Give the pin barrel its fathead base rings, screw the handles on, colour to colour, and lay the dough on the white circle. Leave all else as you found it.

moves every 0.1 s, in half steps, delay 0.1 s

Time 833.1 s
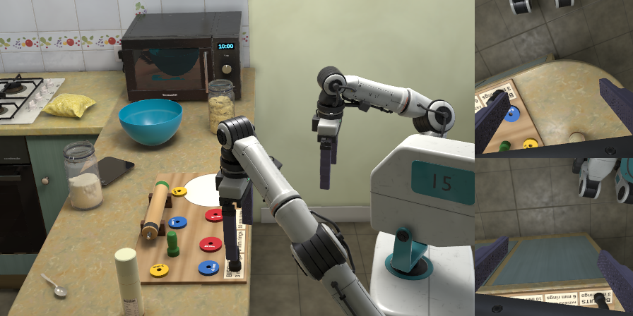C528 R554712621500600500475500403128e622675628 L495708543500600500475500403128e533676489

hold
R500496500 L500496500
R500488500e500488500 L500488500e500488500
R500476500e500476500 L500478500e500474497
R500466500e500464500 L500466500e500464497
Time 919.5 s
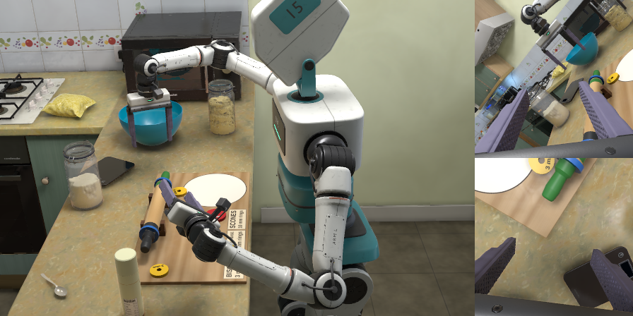C528 R421731720497600502408497460108e480674765 L452710606463500593571565528072e543746544

R484484623504478502500e535506539
R484484623504478502500e531506533
R482484623504478502500e524502524
R482484621504478502500e519500518
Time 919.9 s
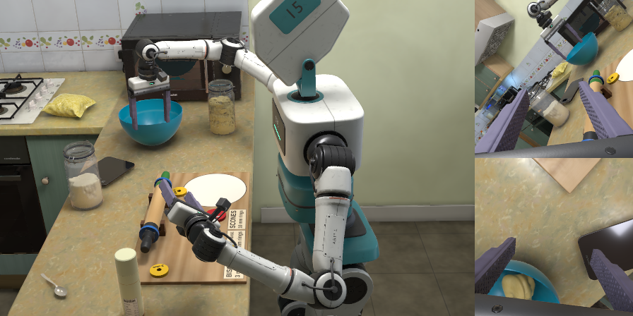C528 R417727747494600503416497446108e488675774 L452710606463500593571565528072e543746544

R484484623504478502500
R484486623504476502500
R482488621506476502500
R482504619506478501500
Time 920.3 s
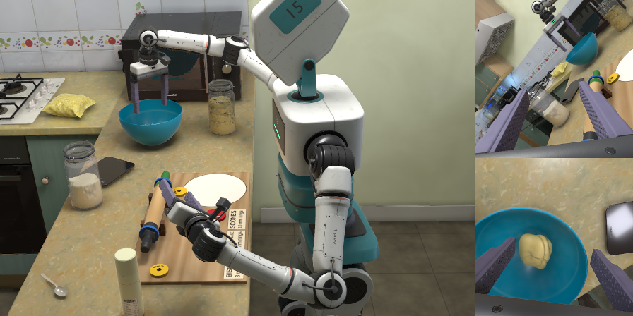C528 R414724774493600503427497432108e492675777 L452710606463500593571565528072e543746544

R483522607506480501500
R488546565504488502500
R494558524
R498540504
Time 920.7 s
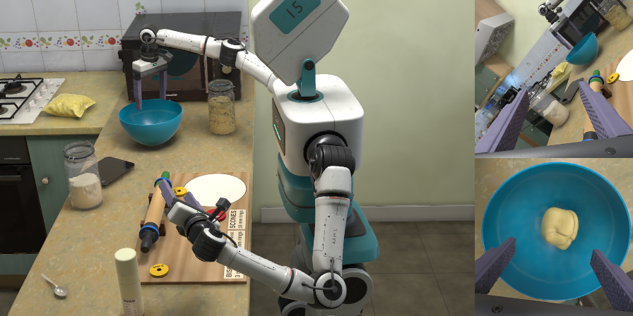C528 R411731793492600504435498424108e489677775 L452710606463500593571565528072e543746544

hold
R498500498
hold
hold
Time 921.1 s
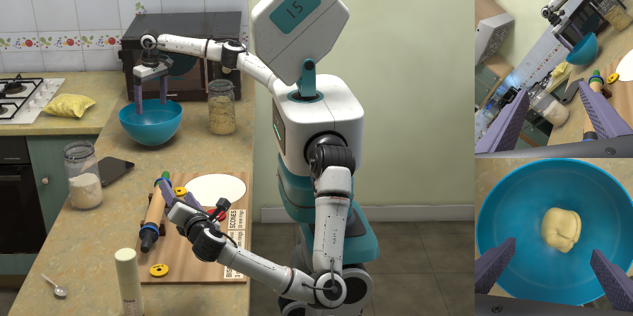C528 R411734793491600505435498424108e490679777 L452710606463500593571565528072e543746544

hold
R497524494500498500484
R493550487
R493570485
R493578485
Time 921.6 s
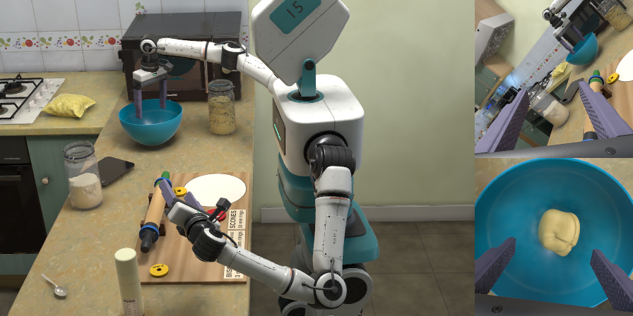C528 R410739791491600505436498423108e490681777 L452710606463500593571565528072e543746544

R493576491
R494570498
R494558501
R496546504500500500483
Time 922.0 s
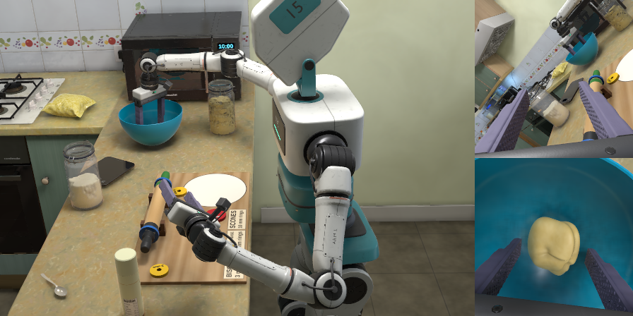C528 R409756789491600505436498423092e489687777 L452710606463500593571565528072e543746544

R498526502
R498510500500500500490
R498508498
R500508500500500500490
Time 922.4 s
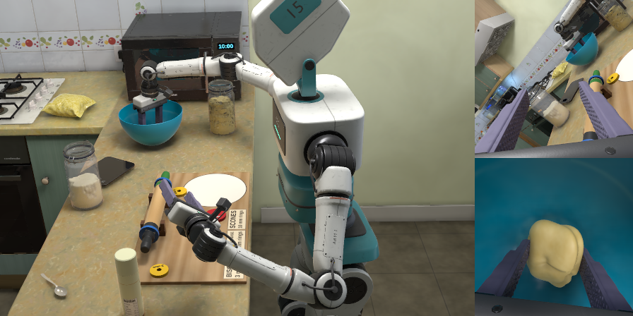C528 R408762790491600505436498424066e488689776 L453710605463500593571565528072e543746544

R500508500500500500490
R500510500500500500492
hold
hold
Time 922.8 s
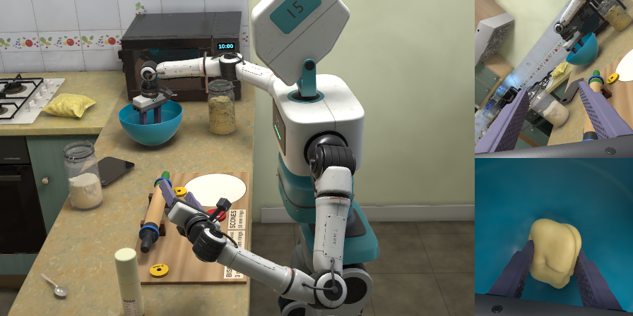C528 R408762790491599505435498424053e488690776 L453710605463500593571565528072e543746544

R502470500e504482502
R502430498e506468502
R502396496e506460501
R506376495e502458496
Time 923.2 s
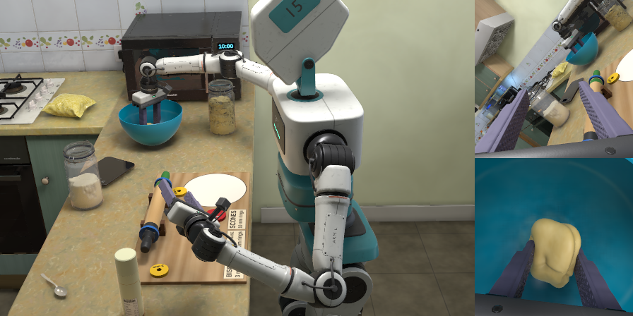C528 R408755790491599505436498424052e489686777 L452710606463500593571565528072e544745544

R511370489500498500500e501452494
R518382475500496498500e506454495
R537420445500494498500
R557460416500490496500
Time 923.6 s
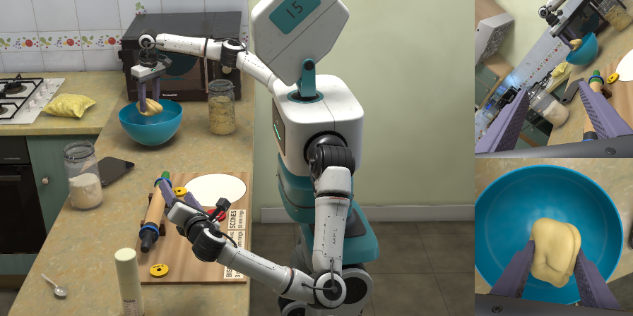C528 R411729787491600505437498423052e490677776 L452710606463500593571564528072e543746544

R568492403498488496500
R569510395498486496500
R569520393498486496500
R569520393496486496500
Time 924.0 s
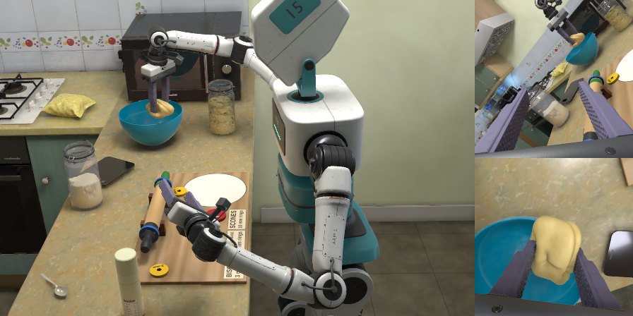C528 R424725767493600505444500417051e499677783 L452710606463500593571565528072e543746544

R571520394497488494500
R571520394497488494500e504498502
R569518393496486496500e498494498
R569518393496486496500e489496493
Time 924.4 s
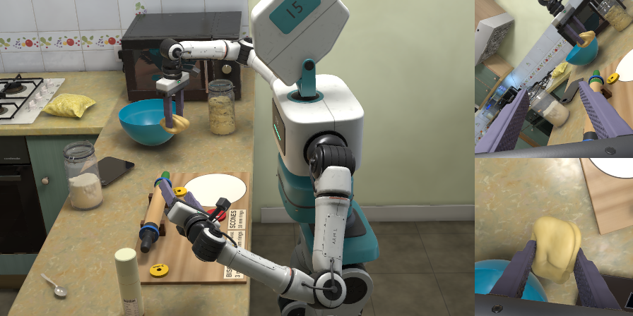C528 R439729744495600504452501412051e502679785 L452710606463500593571565528072e543746544

R571520392497486494497e477494486
R569520391497486494496e470486479
R569526393496488496508
R567534397496488496500
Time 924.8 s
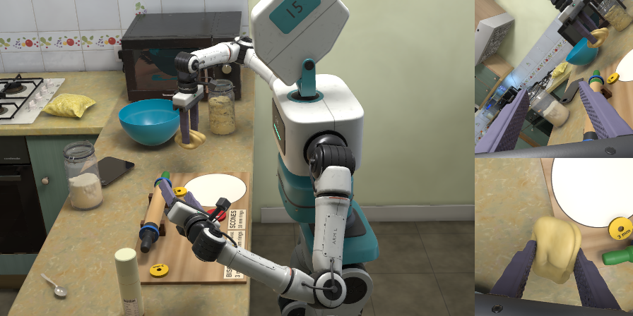C528 R454734721497600502461501408051e497677782 L452710606463500593571565528072e543746544

R562552405496488496497
R555568414496490496500
R546574430496492496500e453514460
R534570449496494498508e464516469
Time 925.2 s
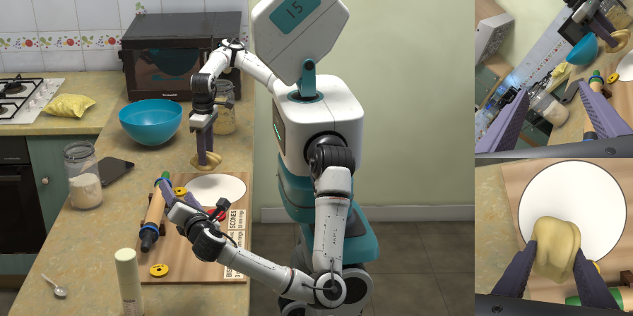C528 R468744701499600502469501405049e487677773 L452710606463500593571565528072e543746544

R518558471496496500497e480516480
R507542489
R502524498
R500512500500500500540
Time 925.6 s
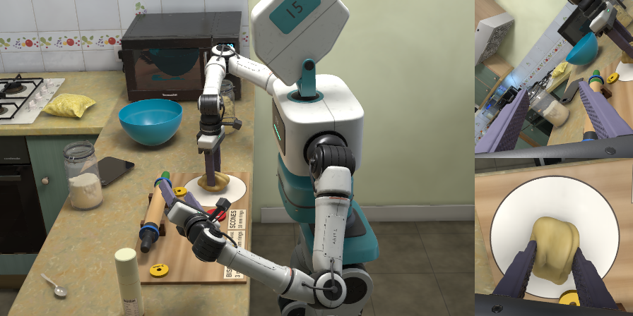C528 R472757694500600500472500404047e481680768 L452710606463500593571565528072e543746544

R500506500500500498540
R500504500500500498540
R500502502500500500540
R500502500500500500540
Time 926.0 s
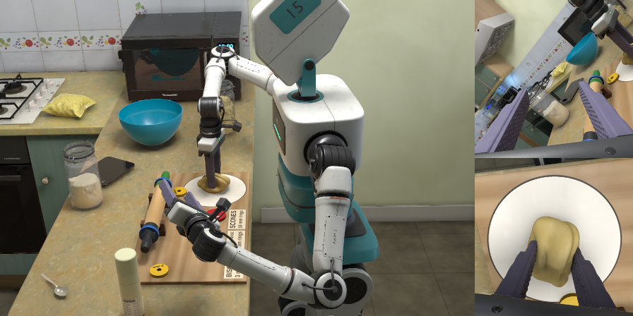C528 R472759694501600500472500404045e481680768 L452710606463500593571565528072e543746544

R500502500500500500524
hold
hold
hold
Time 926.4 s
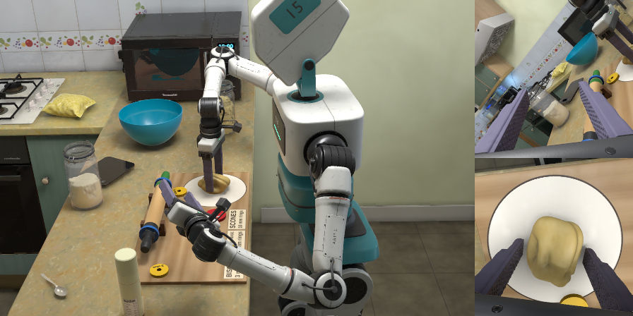C528 R472759694500600500472500404085e481681768 L452710606463500593571565528072e543746544

hold
hold
hold
R500462500
R498422500
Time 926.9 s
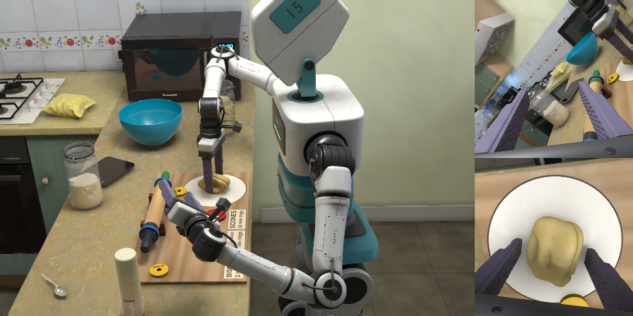C528 R472759694500600500472500404091e481681768 L452710606463500593571565528072e543746544

R500396500
R500386500e514450501
R500398500e512456499
R500424500e508466497
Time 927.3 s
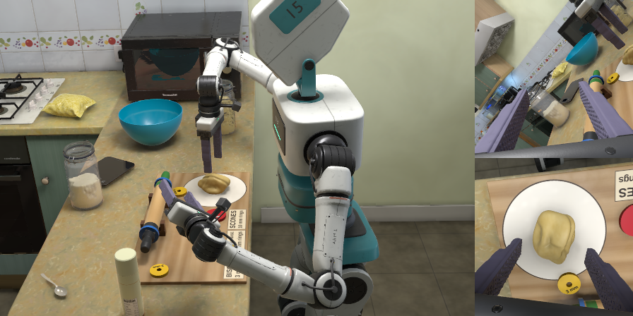C528 R472738694500600500472500404091e484672769 L452710606463500593571565528072e543746544

R500460500
R500486500
hold
hold
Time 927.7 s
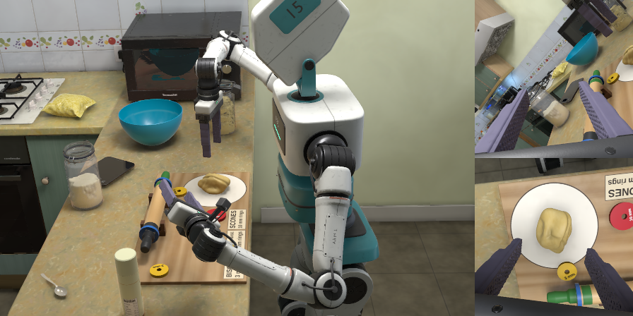C528 R472727694500600500472500404091e485667768 L452710606463500593571565528072e543746544

R500502500
hold
hold
hold
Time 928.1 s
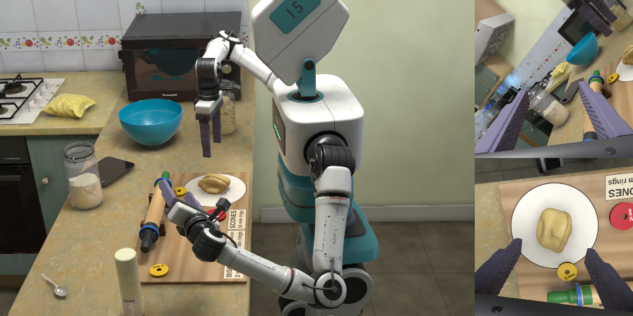C528 R472728694500600500472500404091e485667768 L452710606463500593571565528072e543746544

hold
hold
hold
hold
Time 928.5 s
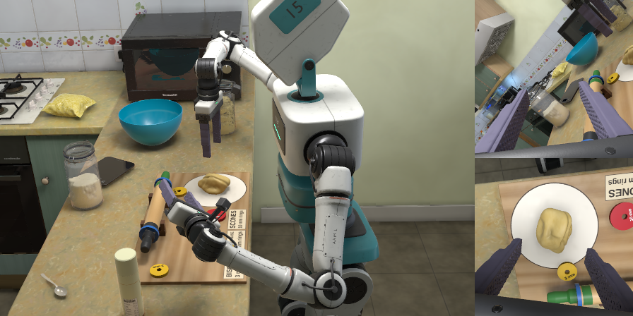C528 R472728694500600500472500404091e485667768 L452710606463500593571565528072e543746544

done
